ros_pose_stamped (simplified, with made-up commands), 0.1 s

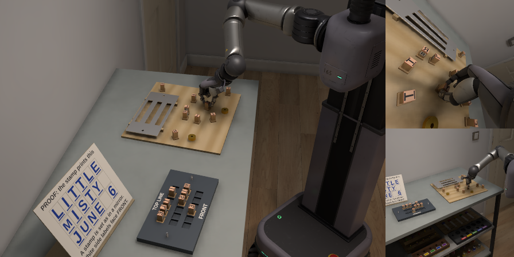R 354 -336 37, 0 0 -100, 23 -97 0, 10, tips 13 23 104, 13 56 105, 6 36 62, -8 34 56. Base. Camera 1253 651 935, -51 -61 -61, -77 64 0
pose: {position: {x: 0.3535, y: -0.3359, z: 0.0373}, orientation: {x: -0.993, y: -0.116, z: 0.000, w: 0.001}}
gripper: {position: 0.0104}
thumb: {thumb_x: 0.0127, thumb_y: 0.0232, thumb_z: 0.1040}
index: {index_x: 0.0127, index_y: 0.0560, index_z: 0.1053}
middle: {middle_x: 0.0055, middle_y: 0.0364, middle_z: 0.0622}
ring: {ring_x: -0.0081, ring_y: 0.0341, ring_z: 0.0556}
base: {forward: 0.0000, left: 0.0000, turn_left: 0.000}

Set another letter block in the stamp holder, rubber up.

pose: {position: {x: 0.3535, y: -0.3355, z: 0.0376}, orientation: {x: -0.993, y: -0.116, z: 0.000, w: 0.000}}
gripper: {position: 0.0069}
thumb: {thumb_x: 0.0127, thumb_y: 0.0262, thumb_z: 0.1050}
index: {index_x: 0.0127, index_y: 0.0520, index_z: 0.1053}
ring: {ring_x: -0.0083, ring_y: 0.0343, ring_z: 0.0556}
base: {forward: 0.0001, left: 0.0001, turn_left: 0.000}
